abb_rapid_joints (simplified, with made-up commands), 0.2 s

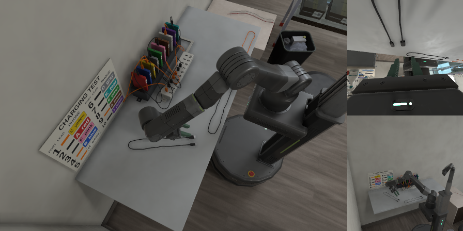R joints -50 62 55 14 106 18, 388 376 80, -60 -37 -70, 52 -85 1, 32. Torso joints 485. Base. Camera 275 754 991, 20 -41 -89, -90 -44 0
MoveAbsJ [-50.3,61.8,55.3,13.6,106.0,17.5], v10, fine, tool0;
g_MoveTo 31.7;
Set_torso [484.8];
Set_base [0.0,0.0,0.0];

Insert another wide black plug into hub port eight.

MoveAbsJ [-50.7,63.8,55.2,14.4,104.8,17.3], v150, fine, tool0;
